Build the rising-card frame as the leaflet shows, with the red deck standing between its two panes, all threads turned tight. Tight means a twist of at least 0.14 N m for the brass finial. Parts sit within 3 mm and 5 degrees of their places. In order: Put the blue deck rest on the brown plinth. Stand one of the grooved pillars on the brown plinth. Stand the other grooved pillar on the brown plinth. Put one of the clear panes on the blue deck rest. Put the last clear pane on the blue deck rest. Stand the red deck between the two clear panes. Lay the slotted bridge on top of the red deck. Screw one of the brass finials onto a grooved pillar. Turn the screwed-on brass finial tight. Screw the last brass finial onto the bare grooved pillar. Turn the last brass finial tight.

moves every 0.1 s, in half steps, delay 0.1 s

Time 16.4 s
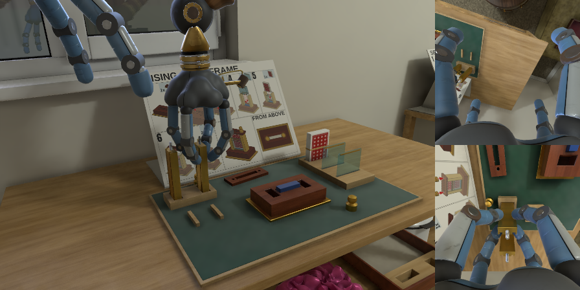C520 R487565415499600500468500405029t500476679i524500680m500525679r476500679e568427415 L452514335507600506496507400195t500610679i610500679m500390679r390500679e434457228

Rt500501500i497500499m500498499r503500499
Rt500504497i494501496m500493496r507499496
Rt500507496i490501494m501489494r511499494
Rt500508495i488501493m501488494r512499493
R500494498
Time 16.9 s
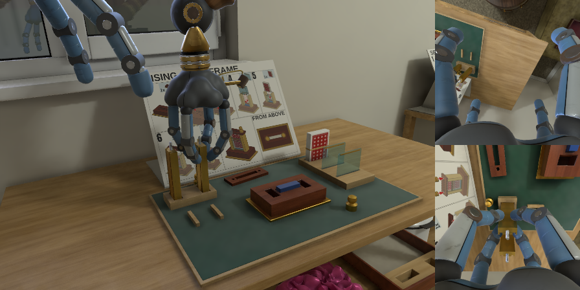C520 R487565415499600500468500405024t500478679i521499679m499522678r479501679e568427415 L452514335507600506496507400195t500610679i610500679m500390679r390500679e434457228

R500486498i490503495m502491495r511497494
R500474496500502500500r510495495e501484510
R504460496500508500500m503492495e510478515
R509450495500518500500e521480512
